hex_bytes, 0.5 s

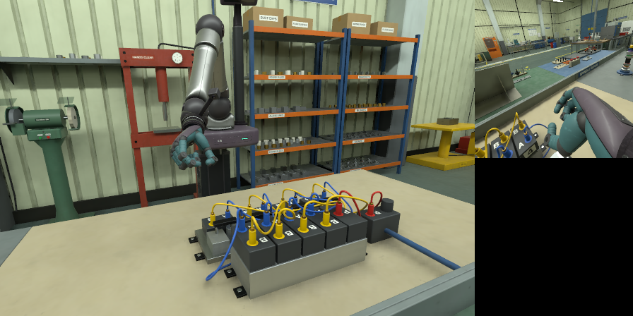R -77 161 544, 51 69 -51, -59 -15 -79, 10, tips 17 29 107, 18 65 108, 7 44 74, -10 40 66, -22 39 59. Base. Camera 1212, -1 25 97, 100 3 0

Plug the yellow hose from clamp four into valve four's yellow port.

5046D03788048027EFE4F800800800800800800800800800800800800800800800800800800
